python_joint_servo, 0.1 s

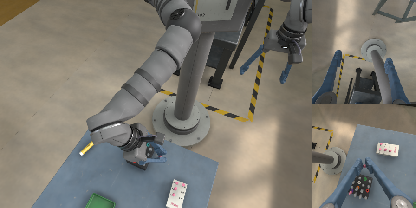R joints 100 -13 117 64 53 117 7, 653 -262 119, 3 54 -84, 100 -8 -1, 8. L joints 106 38 -89 119 -111 114 -158, 416 120 230, 0 0 -100, -37 -93 0, 124. Camera 860 -294 734, -56 4 -83, 7 100 0
right.servo_j([1.753, -0.223, 2.050, 1.119, 0.929, 2.047, 0.123])
right.gripper.move(0.008)
left.servo_j([1.851, 0.667, -1.557, 2.073, -1.945, 1.993, -2.765])
left.gripper.move(0.124)

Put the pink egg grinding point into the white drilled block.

right.servo_j([1.700, -0.272, 1.969, 1.054, 1.206, 1.889, 0.535])
right.gripper.move(0.006)
